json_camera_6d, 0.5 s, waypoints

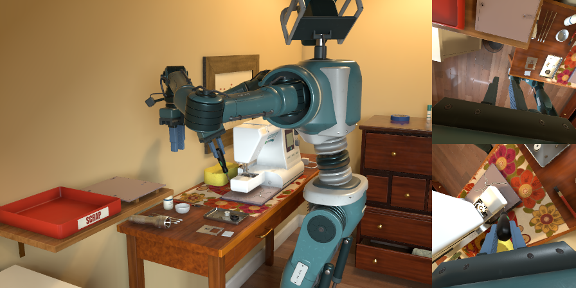R 14 41 1862, 34 91 22, -79 41 -46, 25. L -115 8 1324, 1 98 21, 51 -19 84, 23. Base. Camera 1382, -2 -98 -21
{"right": {"position": [0.014, 0.041, 1.862], "rotation": [0.512, 0.010, -0.859, -0.787, 0.405, -0.464], "gripper": 0.025}, "left": {"position": [-0.115, 0.008, 1.324], "rotation": [-0.863, -0.096, 0.496, 0.505, -0.188, 0.842], "gripper": 0.023}, "base": [0.000, 0.000, 0.000]}

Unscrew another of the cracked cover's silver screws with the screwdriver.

{"right": {"position": [0.014, 0.042, 1.864], "rotation": [0.935, -0.352, 0.033, 0.106, 0.192, -0.976], "gripper": 0.000}, "left": {"position": [-0.115, 0.008, 1.325], "rotation": [-0.863, -0.096, 0.496, 0.505, -0.188, 0.842], "gripper": 0.023}, "base": [0.000, 0.000, 0.000]}
